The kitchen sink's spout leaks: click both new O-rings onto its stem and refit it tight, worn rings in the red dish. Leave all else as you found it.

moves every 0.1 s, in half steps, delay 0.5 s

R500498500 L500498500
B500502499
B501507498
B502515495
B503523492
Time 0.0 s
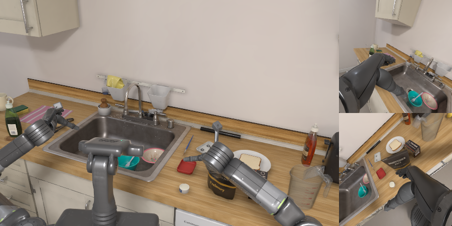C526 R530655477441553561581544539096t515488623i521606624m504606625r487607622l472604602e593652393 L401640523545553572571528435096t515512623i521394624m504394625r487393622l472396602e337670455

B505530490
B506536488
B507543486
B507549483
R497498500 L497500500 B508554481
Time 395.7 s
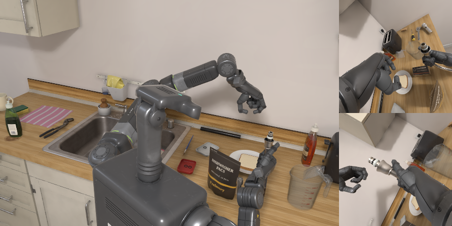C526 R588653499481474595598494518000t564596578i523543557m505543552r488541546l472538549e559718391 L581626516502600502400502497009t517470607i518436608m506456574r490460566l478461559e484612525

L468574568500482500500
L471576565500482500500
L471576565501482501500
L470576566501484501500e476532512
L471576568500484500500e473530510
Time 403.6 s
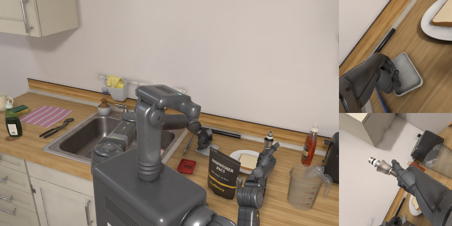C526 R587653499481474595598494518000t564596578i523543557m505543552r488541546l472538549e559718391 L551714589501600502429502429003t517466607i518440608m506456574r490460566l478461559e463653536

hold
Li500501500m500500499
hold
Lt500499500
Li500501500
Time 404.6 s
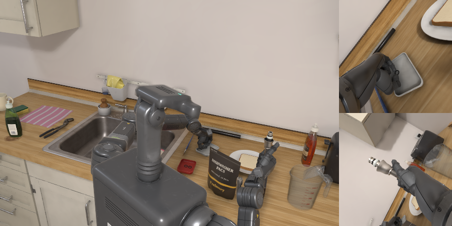C526 R587653499481474595598494518000t564596578i523543557m505543552r488541546l472538549e559718391 L551714589501600502429502429002t517466606i518442607m507456571r490459563l478461557e463653536

L501494496t500503500i500497500
L503494494i499496500m500500501r500500501l500500501
L504496493m500500502r500500502
L504498493m500500503l500500502
L504498493
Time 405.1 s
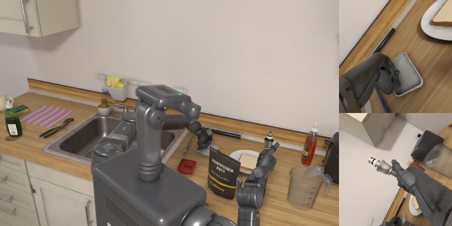C526 R587653499481474595598494518000t564596578i523543557m505543552r488541546l472538549e559718391 L551714589501600501429502429003t517467606i518442607m507456571r490459563l478461557e463653536

Lr500501501l501500501
L500498497
hold
hold
Lm500500501
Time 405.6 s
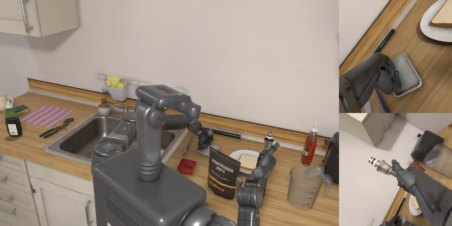C526 R587653499481474595598494518000t564596578i523543557m505543552r488541546l472538549e559718391 L552713589501600502429502429008t517470606i518437608m507457573r490459565l478461558e464653536

hold
hold
L499498496
Le501492501
L499498496
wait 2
Lt500498501i500502501
Lt500496501i500504501
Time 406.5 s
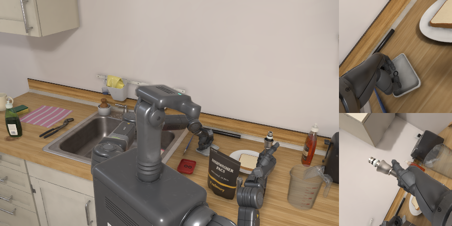C526 R587653499481474595598494518000t564596578i523543557m505543552r488541546l472538549e559718391 L552714588501600502429502429008t517470606i518437607m507457574r490460566l479461559e464653536

Lt500496500
L499498496t500499499i500501499m500500499
Li500501499m500500498r500500499l500500499
Lm500500497r500499498l500500498
hold
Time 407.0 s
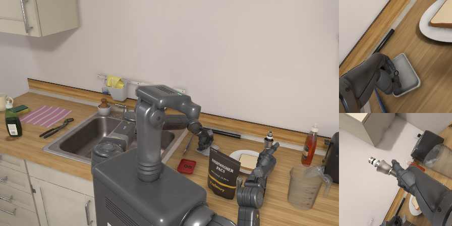C526 R587653499481474595598494518000t564596578i523543557m505543552r488541546l472538549e559718391 L552714588501600502429502429007t517469606i518438608m507457574r490460566l479461559e464652537

Lt500499500
Lr500500499
hold
Li500501500m500500499
hold
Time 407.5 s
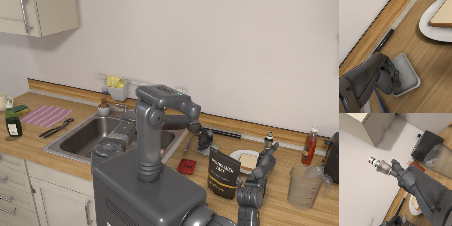C526 R587653499481474595598494518000t564596578i523543557m505543552r488541546l472538549e559718391 L551714588501600502429502429004t517467606i518440607m507457572r490460565l479461558e463652537

hold
hold
Li500499500m500500501
L500496497t500501500
Lt500502500i500498500
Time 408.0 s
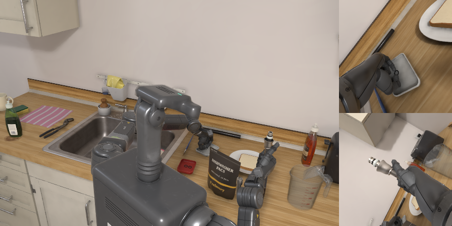C526 R587653499481474595598494518000t564596578i523543557m505543552r488541546l472538549e559718391 L551714588501600502429502429003t517467606i518440607m507457571r490459563l479461557e463652537

hold
Li500498500m500500501r500500501l500500501
Lm500500502r500500502
Ll500500502
L501496496m500500502r500500502
L503496494
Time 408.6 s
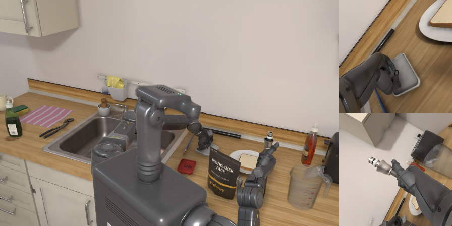C526 R587653499481474595598494518000t564596578i523543557m505543552r488541546l472538549e559718391 L551714588501600502429502429006t517468606i518439608m507457571r490459563l479461557e463652537

L504496493
L504498493
hold
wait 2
L500496494
L501496493
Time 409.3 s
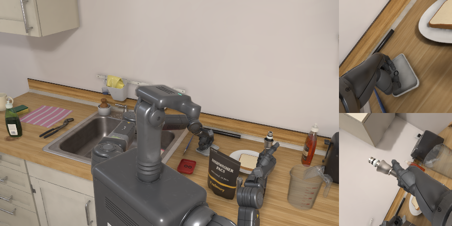C526 R587653499481474595598494518000t564596578i523543557m505543552r488541546l472538549e559718391 L552714588501600502429502429007t517469606i518437608m507457574r490459566l478461559e464652537

hold
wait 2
L500498497t500497500i500502500
Lt501499500i500501500m500500499r500500499l500500499
Lt500499500i500502500m499500500r500501500l501500500
Li500501500
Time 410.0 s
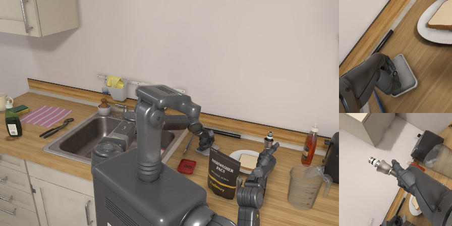C526 R587653499481474595598494518000t564596578i523543557m505543552r488541546l472538549e559718391 L553714587501600502429502429007t517469606i518437608m507457574r490459566l478461559e464652537

Lm500500499r500500499l500500499
Li500501500m500500498r500499498
L500498497t500499500l500500498
Lm500500498r500500498
Li500501500
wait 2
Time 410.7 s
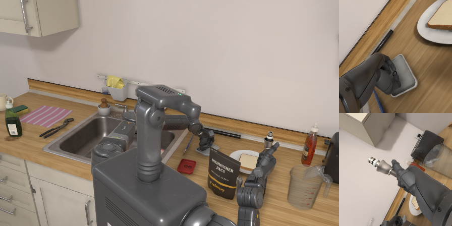C526 R587653499481474595598494518000t564596578i523543557m505543552r488541546l472538549e559718391 L553714587501600502429502429004t517467606i518439607m506457574r490460566l479461559e464652537

Lt500499500
hold
Li500501500
hold
hold
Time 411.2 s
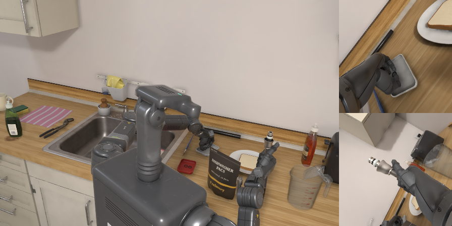C526 R587653499481474595598494518000t564596578i523543557m505543552r488541546l472538549e559718391 L553714587501600502429502429003t517466606i518440607m506457571r491460563l479461557e464652537

hold
L500496497i500499500
Lt500502500i500498500
L499494499t500503500i500497500
L497494500
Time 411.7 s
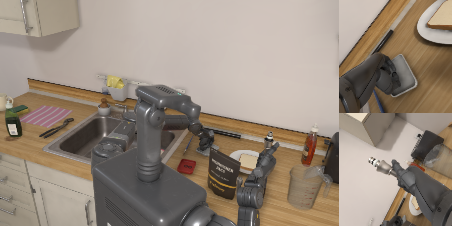C526 R587653499481474595598494518000t564596578i523543557m505543552r488541546l472538549e559718391 L553714587501600502429502429002t517466606i518441607m506457571r491460563l479461557e464652537

L496496501m500500502r500500501l500500501
L494498503i499499500r500500502l500500502
Lm500500502
L497498500m500500502r500500502
Lt500501500l500500501
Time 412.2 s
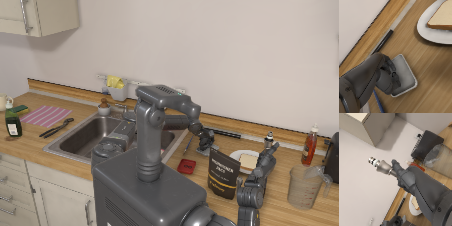C526 R588653499481474595598494518000t564596578i523543557m505543552r488541546l472538549e559718391 L553714587501600502429502429004t517467606i518439607m506457571r491460563l479461557e464652537

hold
hold
L497498497
hold
hold
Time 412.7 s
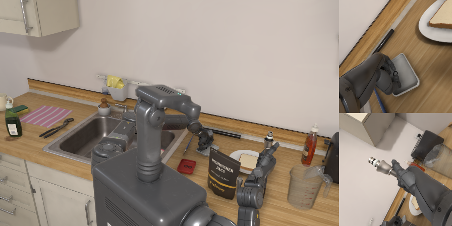C526 R587653499481474595598494518000t564596578i523543557m505543552r488541546l472538549e559718391 L552714588501600502429502429006t517468606i518437608m506457573r491460565l479461559e463652537

hold
Li500500501
Li500501500
Lt500499500m500499499r499500499l501500499
Lm500499498r499500498l501500498
Lm500500498r500500498
